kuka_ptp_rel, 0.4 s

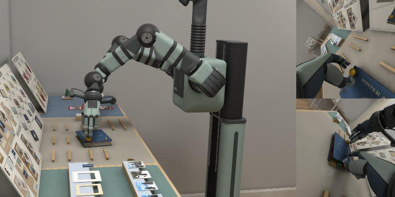R joints 115 11 43 93 0 -7 -67, 520 72 16, 7 18 -98, 34 92 20, 0, tips 28 66 79, 24 93 101, 5 34 54, -8 31 49. L joints 131 -8 18 87 59 -34 64, 537 231 54, 1 -1 -100, -10 -99 1, 37, tips 12 -15 104, 20 -64 105, 6 -64 105, -9 -34 55. Torso joints 607. Base. Camera 655 1667 469, -22 -96 -19, -97 22 3

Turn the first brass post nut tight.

R: PTP_REL {A1 -0.35, A2 -0.16, A3 -0.07, A4 -0.34, A5 -0.10, A6 0.00, A7 -0.11}
R: SET_index({index_x -0.9, index_y -1.8, index_z 0.7})
L: PTP_REL {A1 0.01, A2 0.06, A3 -0.08, A4 -0.04, A5 -0.02, A6 -0.01, A7 -0.12}
